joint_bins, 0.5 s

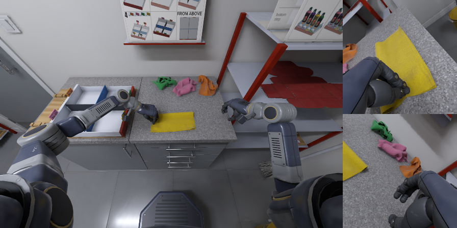R joints 73 35 -61 108 48 -76 -15, 493 -283 130, 16 5 -99, 93 33 17, 30, tips 15 24 124, 24 69 126, 6 69 125, -10 40 66, -21 39 59. L joints 38 64 -91 62 110 -59 -75, 531 107 16, 0 -10 -99, -8 99 -10, 0, tips 15 -50 123, 24 -48 125, 7 -48 125, -10 -40 63, -21 -39 57. Torso joints 650. Base. Head 0 52. Camera 108 -1 634, 61 0 -79, 0 -100 0

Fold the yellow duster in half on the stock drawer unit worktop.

128 128 128 128 128 128 128 79 128 128 128 128 128 128 128 128 128 128 128 128 128 128 128 129 131 127 132 125 129 131 0 124 157 143 132 113 134 130 112 136 128 128 127 128 127 130 128 128 128 128 128 128
